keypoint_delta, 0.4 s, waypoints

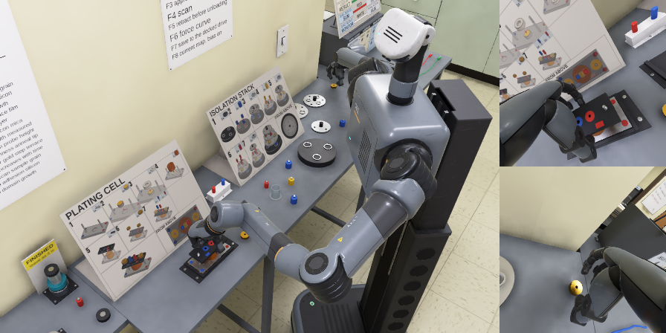R 403 1132 1867, 0 100 0, -33 0 94, 24, tips 17 19 108, 26 74 109, 6 44 75, -13 40 67. L -124 1113 881, 9 99 -7, 86 -11 -50, 36, tips 16 -10 116, 27 -80 116, 6 -45 63, -14 -43 56. Base. Camera 1167, 0 67 75, 100 0 0

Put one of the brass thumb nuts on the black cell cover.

R499500501499499504502499495t500500500i500500500m500500500r500500499 L500464500504499498496501502t500501499i500498500m500500507r500501505
